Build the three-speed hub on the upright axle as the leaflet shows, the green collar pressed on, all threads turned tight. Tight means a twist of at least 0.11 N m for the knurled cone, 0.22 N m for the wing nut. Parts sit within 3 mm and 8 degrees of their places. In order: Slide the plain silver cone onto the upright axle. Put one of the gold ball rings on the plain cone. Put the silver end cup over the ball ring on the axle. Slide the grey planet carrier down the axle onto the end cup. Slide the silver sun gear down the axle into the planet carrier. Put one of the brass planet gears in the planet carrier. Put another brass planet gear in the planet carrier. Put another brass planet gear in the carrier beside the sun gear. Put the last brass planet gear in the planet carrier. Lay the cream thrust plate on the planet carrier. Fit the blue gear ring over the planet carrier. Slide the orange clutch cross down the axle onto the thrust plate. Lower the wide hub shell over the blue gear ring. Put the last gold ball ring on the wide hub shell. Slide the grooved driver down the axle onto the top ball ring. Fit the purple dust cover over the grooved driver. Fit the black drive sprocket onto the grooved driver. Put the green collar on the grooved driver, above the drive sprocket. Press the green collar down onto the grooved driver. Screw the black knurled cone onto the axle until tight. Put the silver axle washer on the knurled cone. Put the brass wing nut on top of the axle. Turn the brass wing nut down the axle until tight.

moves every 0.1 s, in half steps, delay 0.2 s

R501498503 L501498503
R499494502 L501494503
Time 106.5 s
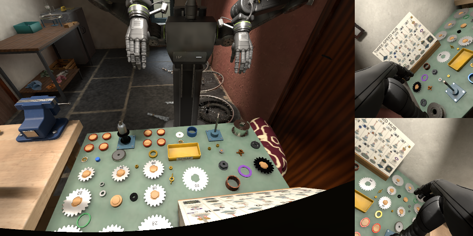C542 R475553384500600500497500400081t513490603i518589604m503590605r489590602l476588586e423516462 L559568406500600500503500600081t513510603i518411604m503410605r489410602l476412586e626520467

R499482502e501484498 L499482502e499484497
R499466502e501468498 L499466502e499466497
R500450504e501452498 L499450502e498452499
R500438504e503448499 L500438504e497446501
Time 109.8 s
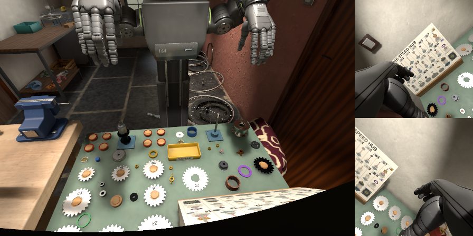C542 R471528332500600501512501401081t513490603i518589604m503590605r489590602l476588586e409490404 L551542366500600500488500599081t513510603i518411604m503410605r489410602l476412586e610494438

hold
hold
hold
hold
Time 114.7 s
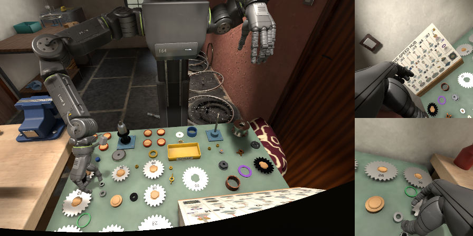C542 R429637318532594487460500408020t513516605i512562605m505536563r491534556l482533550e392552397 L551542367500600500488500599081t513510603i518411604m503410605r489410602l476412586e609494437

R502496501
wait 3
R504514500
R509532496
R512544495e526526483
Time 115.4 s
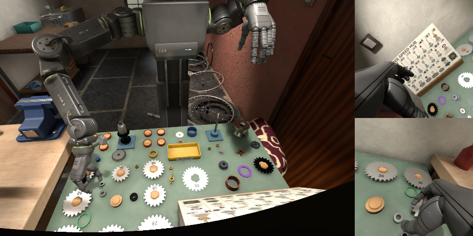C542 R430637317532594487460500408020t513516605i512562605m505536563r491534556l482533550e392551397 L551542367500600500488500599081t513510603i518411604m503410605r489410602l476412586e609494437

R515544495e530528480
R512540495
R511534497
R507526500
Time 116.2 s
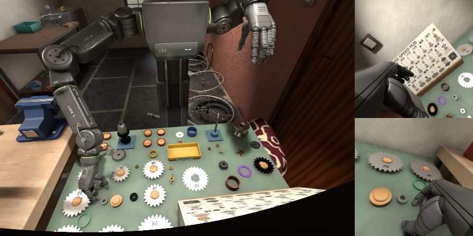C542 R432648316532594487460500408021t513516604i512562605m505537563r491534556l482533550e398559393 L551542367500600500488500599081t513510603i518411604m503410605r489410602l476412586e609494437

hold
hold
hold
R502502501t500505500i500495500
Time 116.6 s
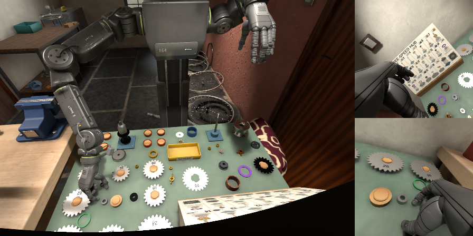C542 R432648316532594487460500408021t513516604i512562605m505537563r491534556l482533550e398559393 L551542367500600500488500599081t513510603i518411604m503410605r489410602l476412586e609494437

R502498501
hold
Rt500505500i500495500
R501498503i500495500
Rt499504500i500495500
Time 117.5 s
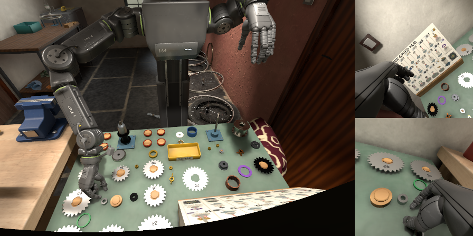C542 R433648316532594487460500408006t513525605i513551606m505537563r491534556l482533550e398559393 L551542367500600500488500599081t513510603i518411604m503410605r489410602l476412586e609494437

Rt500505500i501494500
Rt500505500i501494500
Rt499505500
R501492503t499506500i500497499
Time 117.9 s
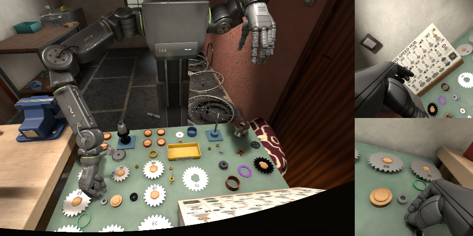C542 R433648316532594487460500408000t513530605i514546606m505537563r491534556l482533550e398559393 L551542367500600500488500599081t513510603i518411604m503410605r489410602l476412586e609494437

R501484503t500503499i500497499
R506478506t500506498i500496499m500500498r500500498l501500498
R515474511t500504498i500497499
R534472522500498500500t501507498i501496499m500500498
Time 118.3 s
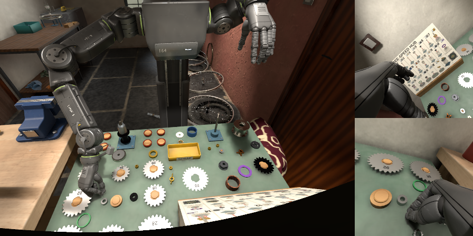C542 R433646316532594487460500408000t512533605i514542605m505537562r491534555l482533550e397558393 L551542367500600500488500599081t513510603i518411604m503410605r489410602l476412586e609494437

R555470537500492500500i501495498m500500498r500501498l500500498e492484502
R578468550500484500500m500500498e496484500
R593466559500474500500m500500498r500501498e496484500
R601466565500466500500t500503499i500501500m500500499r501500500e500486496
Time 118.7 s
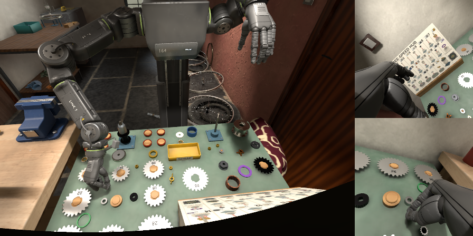C542 R439642320532594487463500407000t512533605i514541605m505537560r491534553l482533548e396556394 L551542367500600500488500599081t513510603i518411604m503410605r489410602l476412586e609494437

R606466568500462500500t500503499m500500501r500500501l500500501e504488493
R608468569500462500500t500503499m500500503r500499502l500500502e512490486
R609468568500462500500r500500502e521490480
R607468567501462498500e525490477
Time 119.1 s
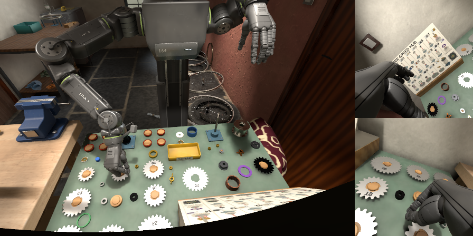C542 R457636331533594493481500402000t512532605i515541605m505537559r492534553l482533548e396554394 L551542367500600500488500599081t513510603i518411604m503410605r489410602l476412586e609494437

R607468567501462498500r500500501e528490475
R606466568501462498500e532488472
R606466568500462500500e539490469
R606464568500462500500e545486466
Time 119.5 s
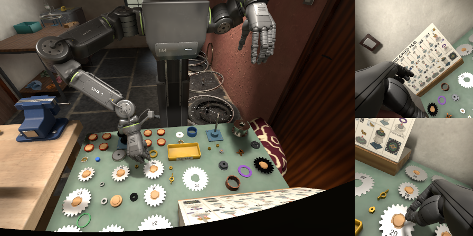C542 R476631342534594501504500400000t512532605i515541605m505537561r492534555l482533549e399552390 L551542367500600500488500599081t513510603i518411604m503410605r489410602l476412586e609493437

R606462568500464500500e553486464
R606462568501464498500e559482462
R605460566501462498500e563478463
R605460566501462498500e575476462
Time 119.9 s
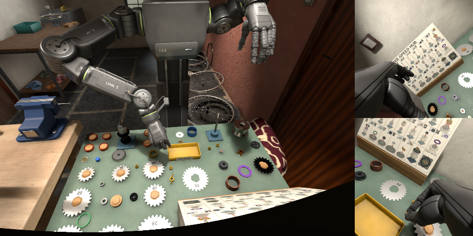C542 R495625353533594508526500403000t512532605i515541605m505537561r492534555l482533549e407550384 L551542367500600500488500599081t513510603i518411604m503410605r489410602l476412586e609493437

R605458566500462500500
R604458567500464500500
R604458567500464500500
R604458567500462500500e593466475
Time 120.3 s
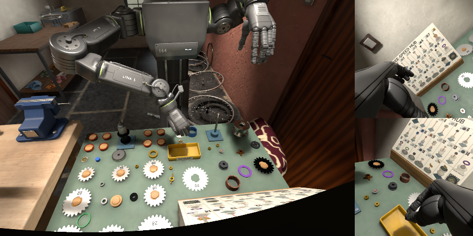C542 R513618365530594516547500412000t512532605i515541605m505537561r492534555l482533549e419546378 L552542367500600500488500599081t513510603i518411604m503410605r489410602l476412586e609494437

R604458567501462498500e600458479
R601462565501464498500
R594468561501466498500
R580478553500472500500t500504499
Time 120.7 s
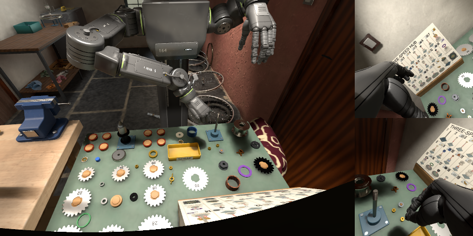C542 R532611376526594522565500424000t512532605i515541605m505537561r492534555l482533549e435540373 L552542367500600500488500599081t513510603i518411604m503410605r489410602l476412586e609493437

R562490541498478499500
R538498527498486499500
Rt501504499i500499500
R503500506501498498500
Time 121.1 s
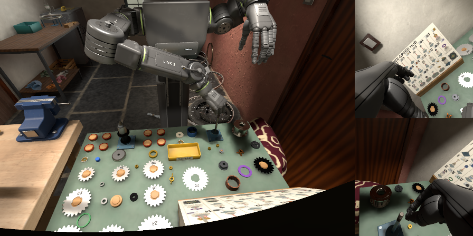C542 R546608384521594526577500436000t512532605i515541605m505537561r492534555l482533549e450536372 L552542367500600500488500599081t513510603i518411604m503410605r489410602l476412586e609493437

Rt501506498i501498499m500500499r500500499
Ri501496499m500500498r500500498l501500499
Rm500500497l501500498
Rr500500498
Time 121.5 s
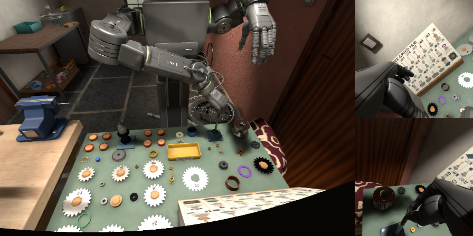C542 R547608386522594527578500437000t512534604i515543606m505537560r492534554l482533548e452536372 L552542367500600500488500599081t513510603i518411604m503410605r489410602l476412586e609493437

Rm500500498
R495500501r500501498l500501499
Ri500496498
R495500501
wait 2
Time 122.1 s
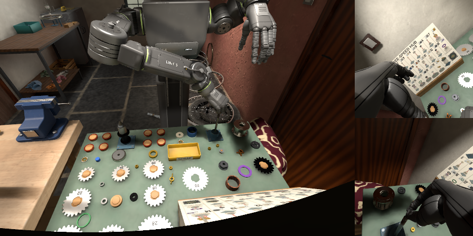C542 R547608385522594527578500437000t512534604i515542605m505537558r492534551l482534546e452537372 L552542367500600500488500599081t513510603i518411604m503410605r489410602l476412586e609494437

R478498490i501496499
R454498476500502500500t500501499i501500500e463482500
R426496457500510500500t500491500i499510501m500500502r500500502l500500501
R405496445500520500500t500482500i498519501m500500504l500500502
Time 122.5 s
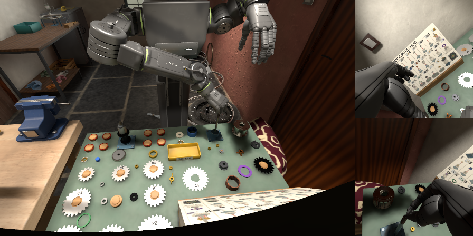C542 R545608384522594527578500437000t512534604i515543605m505537558r492535551l482534546e449536372 L552542367500600500488500599081t513510603i518411604m503410605r489410602l476412586e609493437

R391496437500530500500t500482500i498519500m500500504
R385500436500536500500t500488500m500500502r500500502
R383504435500538500500t500495500m500500501l500500501e391506525
R383510435499538502500t500499500m500500501e400506530
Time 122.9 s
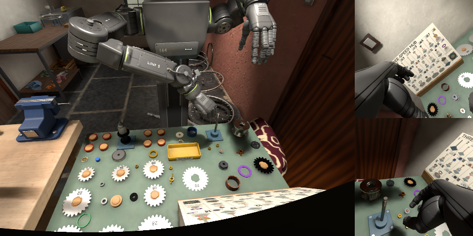C542 R529607375525594524569500428018t512518604i513561606m505537561r492535553l482534548e431536374 L552542367500600500488500599081t513510603i518411604m503410605r489410602l476412586e609493437

R386514434499538502500i499500500r500500501e409506533
R385518436499538502500l500499501e411514538
R385524436500538500500i500499500r500499501e417516540
R386526438500538500500e425514542
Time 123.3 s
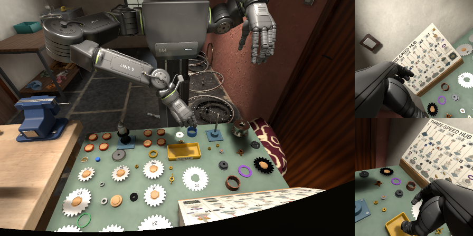C542 R509609363530594517551500414022t512515604i513564606m505537562r492535555l482534549e413537380 L552542367500600500488500599081t513510603i518411604m503410605r489410602l476412586e609494437

R386530438500538500500t500501500i500498499
R387532439499538502500i500499500
R387534439499538502500
R387534439499538502500
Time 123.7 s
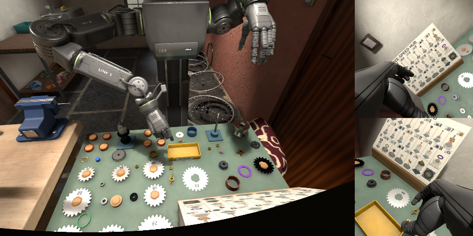C542 R489614351533594510530500405021t512516604i513562605m505537562r492534555l482533550e400540388 L551542367500600500488500599081t513510603i518411604m503410605r489410602l476412586e609494437

R387536439500538500500e462512534
R387536439500538500500
R389538440500538500500
R391538441499538502500
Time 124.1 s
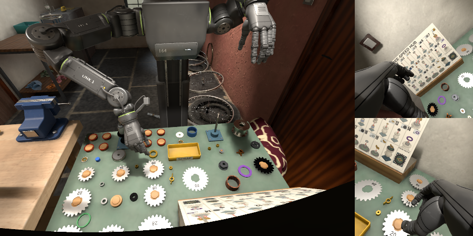C542 R469620340535594503507500400021t512516604i513563606m505537562r492534555l482533550e393543394 L551542367500600500488500599081t513510603i518411604m503410605r489410602l476412586e609494437

R391538441499538502500
R392540440499538502500e496518507
R392540440499538502500e502516501
R398540441499536502500e507516495
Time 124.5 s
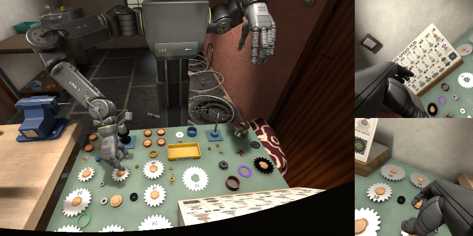C542 R452627331534594496488500401021t512516604i513563606m505537562r492534555l482533550e391546397 L551542367500600500488500599081t513510603i518411604m503410605r489410602l476412586e609494437

R415538451499532502500
R437534461499526502500
R465520477
hold
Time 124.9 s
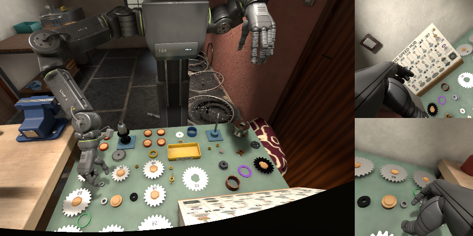C542 R432635320532594488465500406021t512516604i513563606m505537562r492534555l482533550e392550397 L551542367500600500488500599081t513510603i518411604m503410605r489410602l476412586e609494437

hold
hold
R501500503
hold
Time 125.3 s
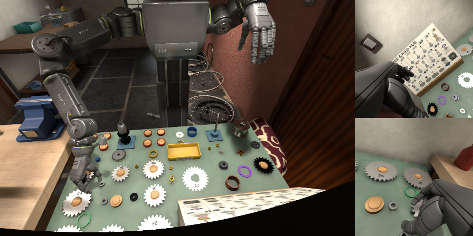C542 R429637317531594487460500408021t512516604i513563606m505537562r492534555l482533550e392551396 L551542367500600500488500599081t513510603i518411604m503410605r489410602l476412586e609494437

Re501508503
Re495524513
Re490536522
Re489544526
Re491546527
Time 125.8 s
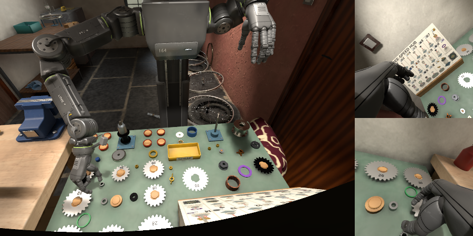C542 R429637317531594487461500408021t512516604i513563606m505537562r492534555l482533550e392552397 L551542367500600500488500599081t513510603i518411604m503410605r489410602l476412586e609493437

Re494548527
Re498548524
Re500550528
Re503552527
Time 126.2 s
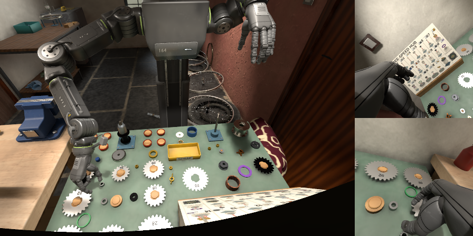C542 R429637317531594487461500408021t512516604i513563606m505537562r492534555l482533550e390560402 L551542367500600500488500599081t513510603i518411604m503410605r489410602l476412586e609494437

Re507554527
R499498502498502499500e508546523
Re505530515
hold
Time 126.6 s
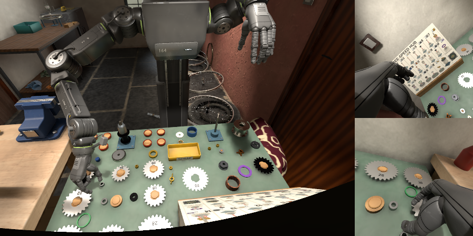C542 R429637317531594487461500408021t512516604i513563606m505537562r492534555l482533550e390571408 L551542367500600500488500599081t513510603i518411604m503410605r489410602l476412586e609493437

hold
hold
R501486494500492500500
R504476486500484500500
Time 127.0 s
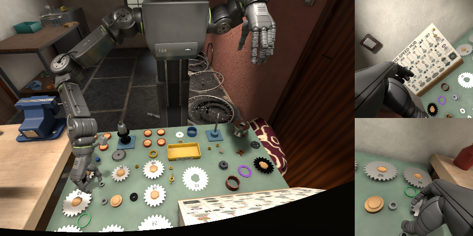C542 R429637317531594486460500408021t512516604i513563606m505537562r492534555l482533550e391572409 L551542367500600500488500599081t513510603i518411604m503410605r489410602l476412586e609494437

R506480469500474500500
R511492458500468500500
R512508459500468500500
R514516471498472499500
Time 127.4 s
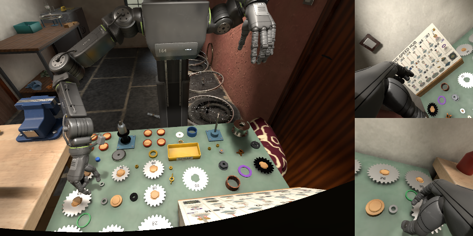C542 R430635314532594490470500405021t512516604i513563606m505537562r492534555l482533550e392570405 L551542367500600500488500599081t513510603i518411604m503410605r489410602l476412586e609494437

R510514487498482499500
hold
hold
hold
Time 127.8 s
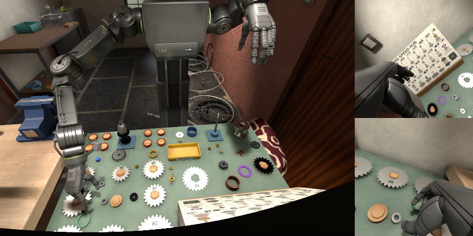C542 R432637309534594495484500401021t512516604i513563606m505537562r492534555l482533550e396571401 L551542367500600500488500599081t513510603i518411604m503410605r489410602l476412586e609494437

hold
hold
hold
hold
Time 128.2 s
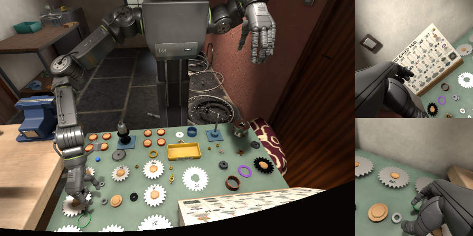C542 R432637309534594495485500401021t512516604i513563606m505537562r492534555l482533550e396571401 L551542367500600500488500599081t513510603i518411604m503410605r489410602l476412586e609494437

R503498502
hold
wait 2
R508516502
R515534502
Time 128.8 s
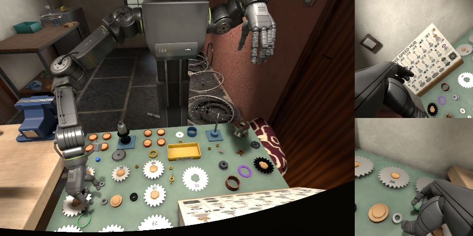C542 R432637309534594495485500401021t512516604i513563606m505537562r492534555l482533550e396571401 L551542367500600500488500599081t513510603i518411604m503410605r489410602l476412586e609494437

R520546502
R518546501
R515538502
R512530503
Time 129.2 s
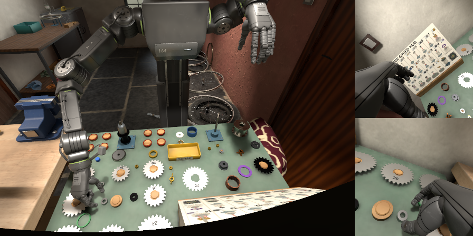C542 R435643309534594495485500401021t512516604i513563606m505537562r492534555l482533550e399573400 L551542367500600500488500599081t513510603i518411604m503410605r489410602l476412586e609494437

R506518501
hold
hold
Rt500502500i500496500
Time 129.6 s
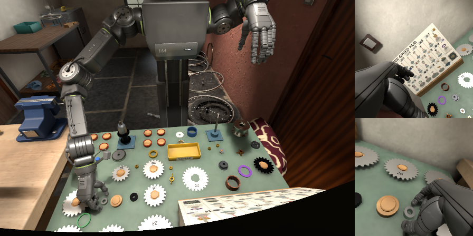C542 R436648309534594495485500401021t512516604i513563606m505537562r492534555l482533550e402577399 L551542367500600500488500599081t513510603i518411604m503410605r489410602l476412586e609494437

Rt500504500i500494500
hold
Rt500504500i500494499
Rt500504500i500494500
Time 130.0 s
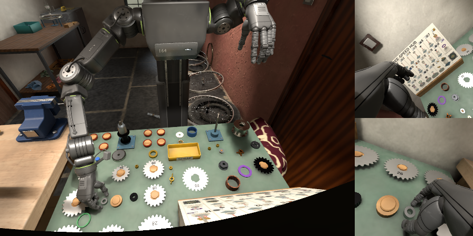C542 R436648309534594495485500401017t512518604i513559606m505537562r492534555l482533550e402577399 L551542367500600500488500599081t513510603i518411604m503410605r489410602l476412586e609494437

Rt500504500i500495500
Rt500504500i500495500
Rt500501500i500498500
Rt500505499i501494498m500500499r500500499
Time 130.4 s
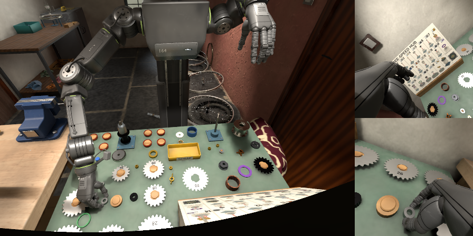C542 R436648309534594495485500401011t513522605i513553606m505537562r492534555l482533550e402577399 L551542367500600500488500599081t513510603i518411604m503410605r489410602l476412586e609494437

Rt501510497i502490496m500500497r500500498l501500498
Rt501512497i502488496r500500497
Rt501512497m500500497
Rt501512497m500500497r500500498l501500498
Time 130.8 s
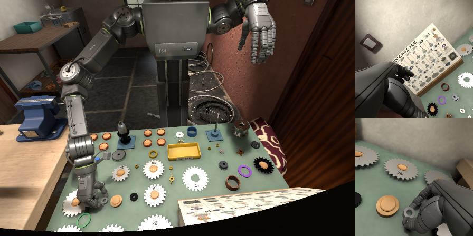C542 R436648309534594495485500401009t513522604i513551605m505537561r492534554l482533549e402577399 L551542367500600500488500599081t513510603i518411604m503410605r489410602l476412586e609494437

Rt501509498i501493498r500500498
Rt500505499i500496499m500500497r500500498l500500498
Rr500500498
Rr499501499l500501499
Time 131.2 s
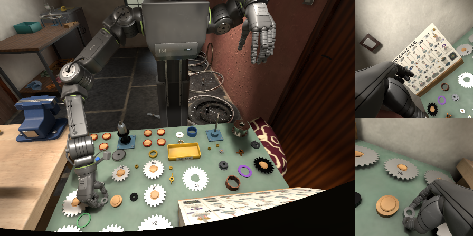C542 R436648309534594495485500401009t513522604i513551605m505537557r492533551l483533547e402577399 L551542367500600500488500599081t513510603i518411604m503410605r489410602l476412586e609494437

R501494503
R501486503
R502474504
R506460506
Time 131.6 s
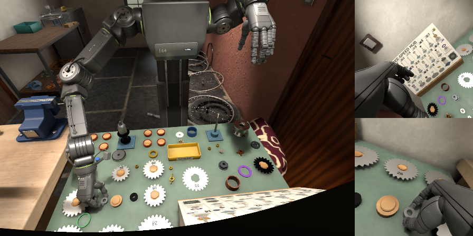C542 R436647309534594495485500401010t512522604i513552605m505537556r491534550l482534545e402576399 L551542367500600500488500599081t513510603i518411604m503410605r489410602l476412586e609494437

R519448515500496500500
R537442528500492500500
R558440543500486500500t501506499i501494498e473474510
R579444555500480500500t501507499i501493498r500501499
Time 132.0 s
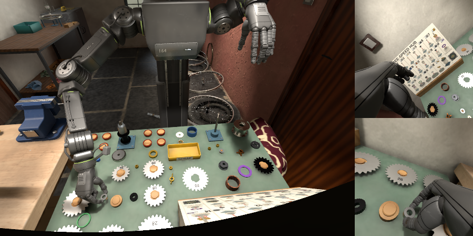C542 R438641310534594495486500401010t512522604i513552605m505537556r491534550l482534545e399575400 L551542367500600500488500599081t513510603i518411604m503410605r489410602l476412586e609494437

R594450566500474500500t501509498i501492498m500500499l500501499
R602456571500470500500t501510497i501491497m500501498r500501498
R605462575500470500500t502511497i502490497l500500498
R605466575501470498500t502512497i502488496m500501498r500501498l500500498
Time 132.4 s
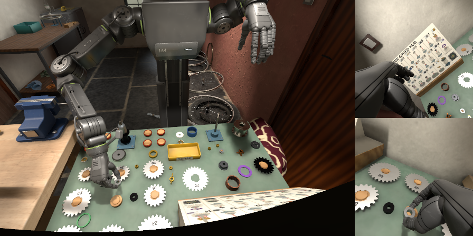C542 R452632319534594499498500400009t512522604i513552605m505537555r491535549l482535545e395571402 L551542367500600500488500599081t513510603i518411604m503410605r489410602l476412586e609494437

R606468576501470498500
R606470576501470498500
R606470576500470500500t501511497e524506479
R606470576500470500500
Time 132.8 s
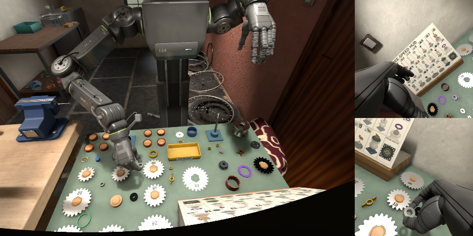C542 R472625333534594505518499402009t513523604i513551605m506538553r492536547l482535543e396572402 L551542367500600500488500599081t513510603i518411604m503410605r489410602l476412586e609494437

R606470576500470500500
R606472576503470499500
R605470575501470498500
R605470575501470498500
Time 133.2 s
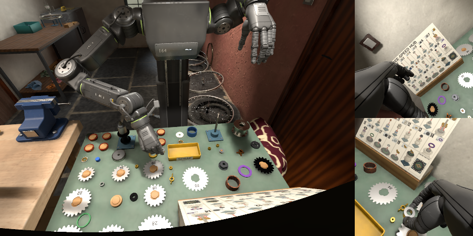C542 R491621346532594511535500406009t513523604i513551605m506538553r492536547l482535543e402574398 L551542367500600500488500599081t513510603i518411604m503410605r489410602l476412586e609494437

R604470576500470500500
R604470576500470500500e567508465
R604470576500470500500e572506463
R604470576501472498500e578506465
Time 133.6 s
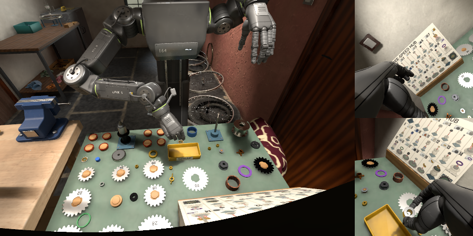C542 R507616357530594516549500413009t513523604i513551605m506538553r492536547l482535543e409576394 L551542367500600500488500599081t513510603i518411604m503410605r489410602l476412586e609494437

R603472578501472498500
R603472578500470500500
R601474577500470500500
R599476573500472500500t501509498i501490497
